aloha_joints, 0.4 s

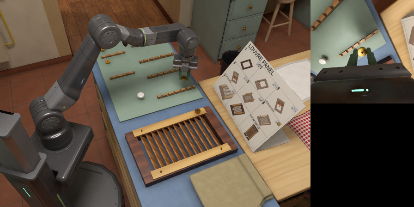R joints 46 51 50 0 78 -52, 466 -509 995, 0 0 -100, 11 -99 0, 25. Torso joints 451. Base. Camera -555 -634 2001, 62 16 -76, 26 -97 0
[0.797, 0.892, 0.880, 0.001, 1.369, -0.903, 0.23, 0.451, 0.000, 0.000, 0.000]

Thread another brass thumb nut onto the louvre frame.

[0.953, 0.907, 0.859, 0.001, 1.378, -1.434, 0.00, 0.451, 0.000, 0.000, 0.000]
